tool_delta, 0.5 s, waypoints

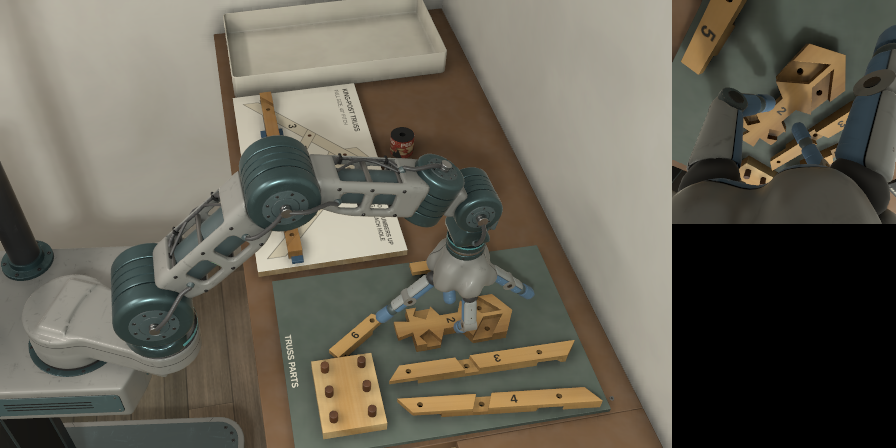R 181 1058 788, 0 100 0, 18 0 -98, 39, tips 0 -29 158, 125 0 138, 0 29 158, -125 0 138. Base. Camera 1115, -1 73 68, 100 2 0

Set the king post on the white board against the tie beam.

R500500525500500500496t500503499i499500501m500496499r500500500 B500500500
